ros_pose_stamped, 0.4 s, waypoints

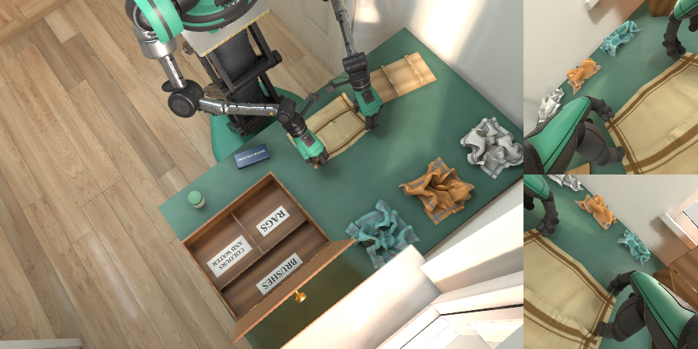R 500 -19 831, -3 0 -100, 99 12 -3, 56, tips 15 11 124, 24 82 125, 6 83 125, -10 40 66, -21 39 60. L 500 191 828, -4 1 -100, -99 12 4, 55, tips 15 -12 124, 24 -82 125, 6 -82 125, -10 -40 66, -22 -39 59. Base. Camera 946 -360 2203, -34 11 -93, 59 80 -12
right_pose: {position: {x: 0.4997, y: -0.0195, z: 0.8305}, orientation: {x: -0.665, y: -0.747, z: 0.009, w: 0.011}}
right_gripper: {position: 0.0561}
right_thumb: {thumb_x: 0.0148, thumb_y: 0.0112, thumb_z: 0.1242}
right_index: {index_x: 0.0236, index_y: 0.0819, index_z: 0.1251}
right_middle: {middle_x: 0.0062, middle_y: 0.0826, middle_z: 0.1253}
right_ring: {ring_x: -0.0097, ring_y: 0.0404, ring_z: 0.0661}
right_little: {little_x: -0.0213, little_y: 0.0389, little_z: 0.0599}
left_pose: {position: {x: 0.5002, y: 0.1914, z: 0.8283}, orientation: {x: 0.665, y: -0.747, z: -0.017, w: 0.012}}
left_gripper: {position: 0.0551}
left_thumb: {thumb_x: 0.0151, thumb_y: -0.0117, thumb_z: 0.1243}
left_index: {index_x: 0.0235, index_y: -0.0818, index_z: 0.1251}
left_middle: {middle_x: 0.0063, middle_y: -0.0817, middle_z: 0.1252}
left_ring: {ring_x: -0.0100, ring_y: -0.0405, ring_z: 0.0658}
left_little: {little_x: -0.0215, little_y: -0.0387, little_z: 0.0594}
base: {forward: 0.0000, left: 0.0000, turn_left: 0.000}

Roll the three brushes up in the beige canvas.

right_pose: {position: {x: 0.4997, y: -0.0192, z: 0.8182}, orientation: {x: -0.665, y: -0.747, z: 0.009, w: 0.011}}
right_gripper: {position: 0.0562}
right_thumb: {thumb_x: 0.0147, thumb_y: 0.0114, thumb_z: 0.1242}
right_index: {index_x: 0.0236, index_y: 0.0817, index_z: 0.1251}
right_middle: {middle_x: 0.0062, middle_y: 0.0822, middle_z: 0.1252}
right_ring: {ring_x: -0.0097, ring_y: 0.0397, ring_z: 0.0657}
right_little: {little_x: -0.0211, little_y: 0.0393, little_z: 0.0596}
left_pose: {position: {x: 0.4996, y: 0.1911, z: 0.8161}, orientation: {x: 0.665, y: -0.747, z: -0.017, w: 0.012}}
left_gripper: {position: 0.0556}
left_thumb: {thumb_x: 0.0150, thumb_y: -0.0111, thumb_z: 0.1243}
left_index: {index_x: 0.0239, index_y: -0.0821, index_z: 0.1251}
left_middle: {middle_x: 0.0063, middle_y: -0.0821, middle_z: 0.1252}
left_ring: {ring_x: -0.0100, ring_y: -0.0407, ring_z: 0.0660}
left_little: {little_x: -0.0211, little_y: -0.0386, little_z: 0.0590}
